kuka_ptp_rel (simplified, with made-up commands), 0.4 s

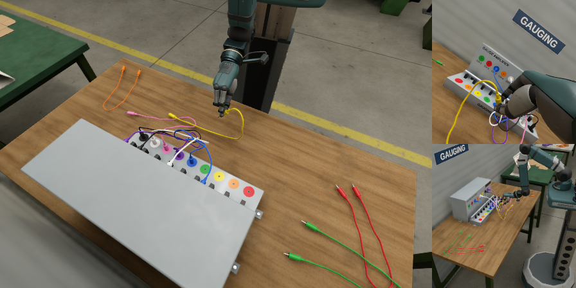R joints 2 55 135 -73 10, 527 4 984, 44 9 -89, 89 -17 42, 1, tips 16 35 124, 17 57 126, 6 45 63. Torso joints 829. Camera 929 135 1447, -51 -20 -83, -35 94 -1

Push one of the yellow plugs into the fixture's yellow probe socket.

PTP_REL {A1 -1.49, A2 2.13, A3 -12.98, A4 10.92, A5 15.19}
GRIP(0.0)
